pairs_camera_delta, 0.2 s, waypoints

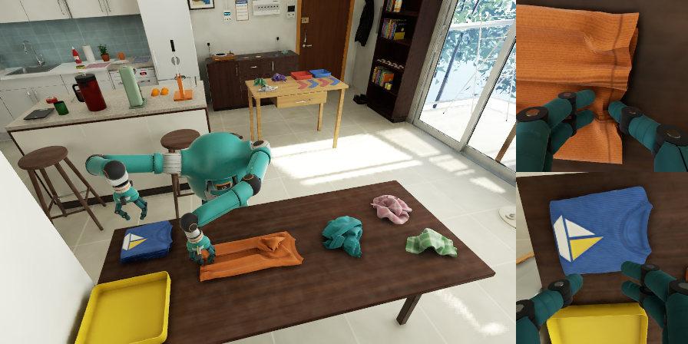R -514 183 1098, 4 81 58, 98 -15 14, 39, tips 0 -29 145, 12 28 147, -12 28 147. L -224 374 1119, 13 80 59, -97 23 -9, 14, tips 0 16 145, 12 -15 147, -12 -15 147. Base. Camera 959, -5 -82 -58

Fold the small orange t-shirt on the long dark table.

R: position x=+0 y=+0 z=+0 grip=+1 thumb thumb_x=+0 thumb_y=+0 thumb_z=+0 index index_x=+0 index_y=+0 index_z=+0 middle middle_x=+0 middle_y=+0 middle_z=+0 | L: position x=+5 y=+1 z=+2 rotation rx=+0.1 ry=+0.1 rz=-0.2 grip=-8 thumb thumb_x=+0 thumb_y=-4 thumb_z=+0 index index_x=+0 index_y=+5 index_z=+0 middle middle_x=+0 middle_y=+6 middle_z=+0 | base forward=+0 left=+0 turn_left=+0.0
